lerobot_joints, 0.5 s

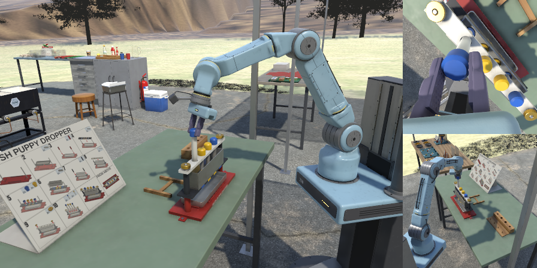R joints -8 27 -6 83 -4 60 136, 657 59 273, 32 13 -94, 42 -91 2, 28. Torso joints 515. Camera 799 1012 596, -17 -93 -33, -98 19 -2
{"j1.pos": -7.8, "j2.pos": 27.3, "j3.pos": -6.3, "j4.pos": 83.3, "j5.pos": -4.1, "j6.pos": 59.6, "j7.pos": 135.7, "grip.pos": 38, "t1.pos": 515.0}

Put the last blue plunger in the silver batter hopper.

{"j1.pos": -7.1, "j2.pos": 30.7, "j3.pos": -5.2, "j4.pos": 90.9, "j5.pos": 1.7, "j6.pos": 46.7, "j7.pos": 136.7, "grip.pos": 27, "t1.pos": 515.2}
